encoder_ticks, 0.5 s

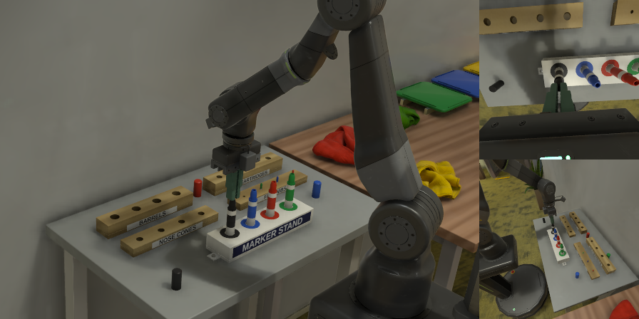R joints -16 30 102 0 48 16, 467 48 147, 0 0 -100, 1 -100 0, 4. Torso joints 492. Base. Camera -517 1135 960, 60 -67 -44, -72 -69 8
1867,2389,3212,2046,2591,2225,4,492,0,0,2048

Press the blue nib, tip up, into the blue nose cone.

1867,2380,3210,2047,2603,2225,22,492,0,0,2048
